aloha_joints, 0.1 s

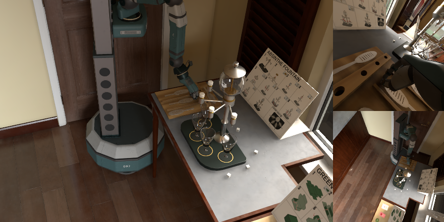R joints 50 62 117 -38 18, 392 -351 22, 17 8 -98, 44 -90 0, 0, tips 21 38 124, 21 55 125, 6 35 76. Torso joints 706. Base. Camera 17 -1964 1415, 10 73 -67, 99 -11 4
[0.864, 1.079, 2.049, -0.659, 0.309, 0.00, 0.021, 0.038, 0.124, 0.021, 0.055, 0.125, 0.006, 0.035, 0.076, 0.706, 0.000, 0.000, 0.000]

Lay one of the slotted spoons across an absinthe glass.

[0.888, 1.084, 2.071, -0.693, 0.364, 0.00, 0.021, 0.036, 0.125, 0.021, 0.056, 0.126, 0.005, 0.035, 0.075, 0.706, 0.000, 0.000, 0.000]
